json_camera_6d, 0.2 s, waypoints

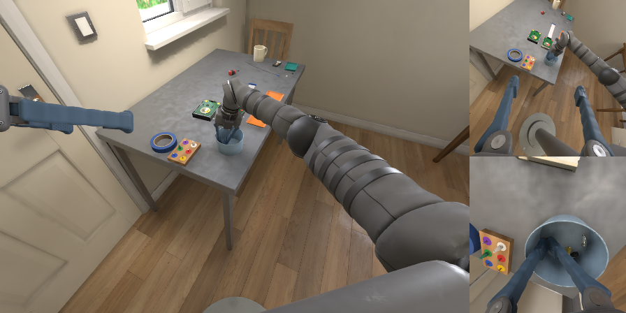R -53 -58 863, -21 67 72, 98 11 18, 0. L -234 -55 327, 32 -5 94, 95 3 -32, 124. Camera 625, 0 -67 -74
{"right": {"position": [-0.053, -0.058, 0.863], "rotation": [-0.046, -0.738, 0.673, 0.977, 0.106, 0.183], "gripper": 0.000}, "left": {"position": [-0.234, -0.055, 0.327], "rotation": [0.008, -0.998, -0.057, 0.946, 0.026, -0.323], "gripper": 0.124}}

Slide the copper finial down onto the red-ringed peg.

{"right": {"position": [-0.042, -0.058, 0.865], "rotation": [-0.045, -0.737, 0.674, 0.978, 0.106, 0.182], "gripper": 0.000}, "left": {"position": [-0.234, -0.056, 0.328], "rotation": [0.008, -0.998, -0.056, 0.946, 0.026, -0.323], "gripper": 0.124}}
